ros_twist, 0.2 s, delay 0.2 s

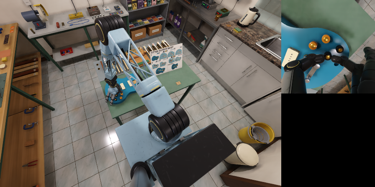R 618 130 75, -1 4 -100, -46 89 4, 18, tips 0 -22 158, 30 113 166, 0 19 160, -30 113 166. Camera -2 172 1111, 43 -23 -87, -48 -88 0

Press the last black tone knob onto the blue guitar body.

twist: {linear: {x: 0.004, y: -0.001, z: -0.011}, angular: {x: 0.00, y: 0.00, z: 0.00}}
gripper: {position: 0.003}
thumb: {thumb_x: 0.000, thumb_y: 0.000, thumb_z: 0.000}
index: {index_x: 0.000, index_y: 0.000, index_z: 0.000}
middle: {middle_x: 0.000, middle_y: 0.000, middle_z: 0.000}
ring: {ring_x: 0.000, ring_y: 0.000, ring_z: 0.000}
